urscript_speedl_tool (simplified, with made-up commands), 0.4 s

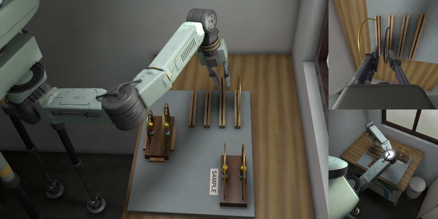R 96 969 1004, 24 97 -2, -97 24 10, 24. Base. Camera 1126, -7 74 67, 100 10 0

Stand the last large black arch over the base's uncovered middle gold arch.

speedl(in_tool([0.001, -0.001, 0.002, 0.00, 0.00, 0.00]), a=5)
rq_move(255)
set_base([0.000, 0.000, 0.000])
